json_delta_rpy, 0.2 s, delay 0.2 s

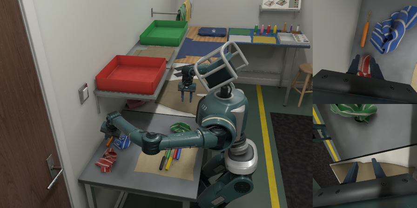R 256 -296 150, 0 0 -100, 100 -2 0, 41. L 635 134 97, 31 -27 -91, -95 0 -32, 30. Base. Camera 59 1346 1095, 21 -84 -51, -97 -22 -3

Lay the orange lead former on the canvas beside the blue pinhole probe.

{"left": {"position": {"x": 11.5, "y": -17.7, "z": -5.6}}}
